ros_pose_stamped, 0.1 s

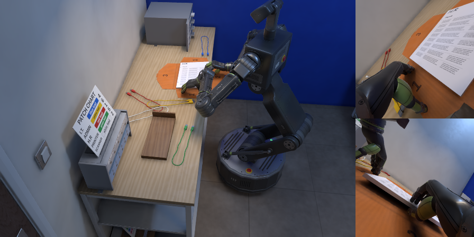R 406 38 32, 65 42 -64, 53 36 77, 15, tips 14 25 125, 21 53 124, 4 55 123, -11 52 118, -27 53 109. L 374 252 14, 3 0 -100, -98 -17 -3, 96, tips 15 11 122, 21 -106 124, 4 -105 125, -13 -107 122, -28 -104 102. Base. Camera -575 1599 1351, 45 -56 -69, -80 -60 -4
right_pose: {position: {x: 0.4058, y: 0.0375, z: 0.0325}, orientation: {x: 0.429, y: 0.798, z: 0.371, w: 0.206}}
right_gripper: {position: 0.0147}
right_thumb: {thumb_x: 0.0144, thumb_y: 0.0247, thumb_z: 0.1252}
right_index: {index_x: 0.0208, index_y: 0.0534, index_z: 0.1239}
right_middle: {middle_x: 0.0041, middle_y: 0.0553, middle_z: 0.1232}
right_ring: {ring_x: -0.0114, ring_y: 0.0515, ring_z: 0.1177}
right_little: {little_x: -0.0270, little_y: 0.0532, little_z: 0.1089}
left_pose: {position: {x: 0.3741, y: 0.2518, z: 0.0142}, orientation: {x: -0.766, y: 0.643, z: -0.012, w: 0.010}}
left_gripper: {position: 0.0960}
left_thumb: {thumb_x: 0.0150, thumb_y: 0.0110, thumb_z: 0.1224}
left_index: {index_x: 0.0211, index_y: -0.1059, index_z: 0.1242}
left_middle: {middle_x: 0.0040, middle_y: -0.1052, middle_z: 0.1251}
left_ring: {ring_x: -0.0126, ring_y: -0.1069, ring_z: 0.1215}
left_little: {little_x: -0.0281, little_y: -0.1044, little_z: 0.1022}
base: {forward: 0.0000, left: 0.0000, turn_left: 0.000}

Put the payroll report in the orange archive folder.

right_pose: {position: {x: 0.4024, y: 0.0352, z: 0.0367}, orientation: {x: 0.430, y: 0.799, z: 0.367, w: 0.204}}
right_gripper: {position: 0.0289}
right_thumb: {thumb_x: 0.0144, thumb_y: 0.0187, thumb_z: 0.1242}
right_index: {index_x: 0.0208, index_y: 0.0674, index_z: 0.1249}
right_middle: {middle_x: 0.0041, middle_y: 0.0673, middle_z: 0.1242}
right_ring: {ring_x: -0.0114, ring_y: 0.0615, ring_z: 0.1197}
right_little: {little_x: -0.0280, little_y: 0.0692, little_z: 0.1089}
left_pose: {position: {x: 0.3731, y: 0.2522, z: 0.0092}, orientation: {x: -0.767, y: 0.642, z: -0.009, w: 0.007}}
left_gripper: {position: 0.0867}
left_thumb: {thumb_x: 0.0170, thumb_y: 0.0068, thumb_z: 0.1235}
left_index: {index_x: 0.0211, index_y: -0.1056, index_z: 0.1242}
left_middle: {middle_x: 0.0040, middle_y: -0.1032, middle_z: 0.1261}
base: {forward: -0.0001, left: 0.0001, turn_left: 0.000}
